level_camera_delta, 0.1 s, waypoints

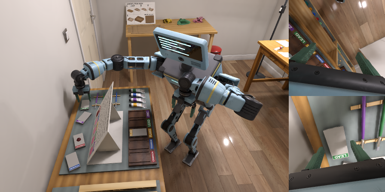R -455 912 1094, 1 100 0, 99 -1 12, 72. L 209 758 809, 0 100 0, 75 0 -66, 110. Base. Camera 972, -1 63 78, 100 1 0

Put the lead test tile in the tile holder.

R501499499500500500500 L500500500 B500500500
